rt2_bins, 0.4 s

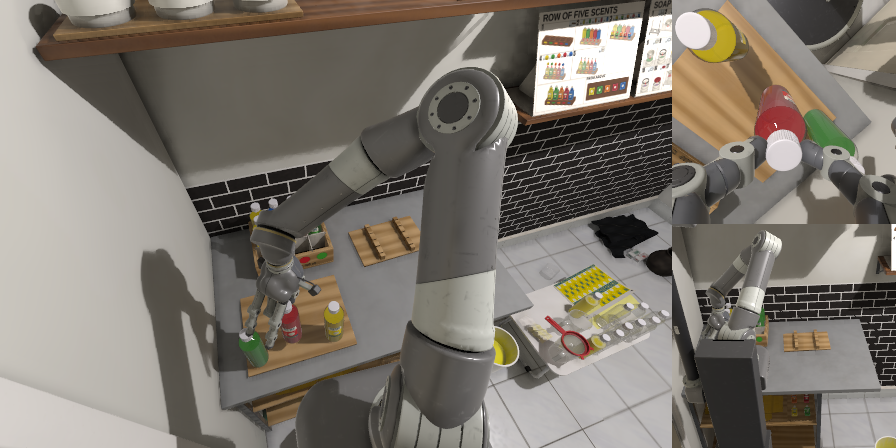R 407 186 266, -6 7 -100, -72 68 9, 24, tips 0 -25 175, 30 102 173, 0 22 177, -30 103 172. Base. Camera 15 140 1028, 63 -15 -76, -23 -97 0

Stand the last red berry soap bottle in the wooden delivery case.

0 182 85 154 129 129 125 239 128 128 128 128 125 129 128 128 128 128 124 130 128 128 128
